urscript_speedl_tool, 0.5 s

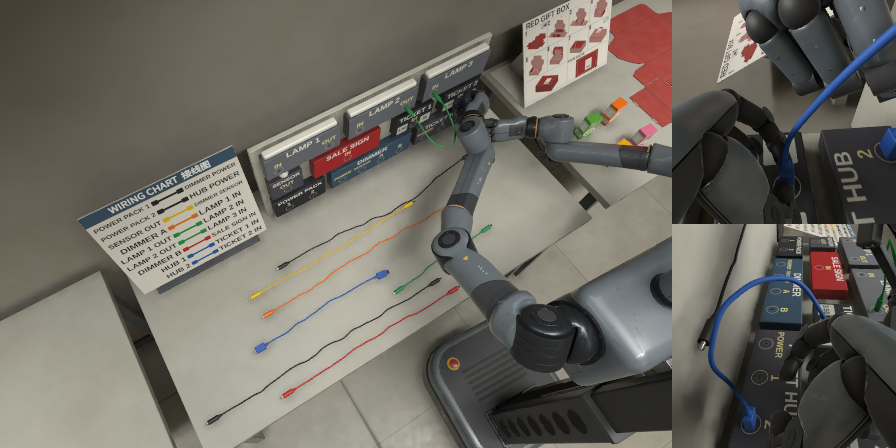R 458 1193 898, -48 57 66, -87 -23 -44, 15, tips 17 25 107, 26 67 109, 6 44 75, -13 41 67. L 385 1127 943, -37 57 74, -80 21 -57, 5, tips 16 -30 107, 25 -58 109, 6 -45 64, -14 -43 56. Base. Camera 1279, 0 90 43, 100 0 0

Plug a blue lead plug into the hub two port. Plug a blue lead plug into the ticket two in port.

speedl(in_tool([0.000, 0.000, 0.000, 0.00, 0.00, 0.00]), a=5) # right
rq_move(215) # right
set_thumb([0.000, 0.000, 0.000]) # right
set_index([0.000, 0.000, 0.000]) # right
set_middle([0.000, 0.000, 0.000]) # right
set_ring([0.000, 0.000, 0.000]) # right
speedl(in_tool([-0.003, 0.000, 0.002, 0.00, 0.00, 0.00]), a=5) # left
rq_move(255) # left
set_thumb([0.000, 0.000, 0.000]) # left
set_index([0.000, 0.000, 0.000]) # left
set_middle([0.000, 0.000, 0.000]) # left
set_ring([0.000, 0.000, 0.000]) # left
set_base([0.000, 0.000, 0.000])
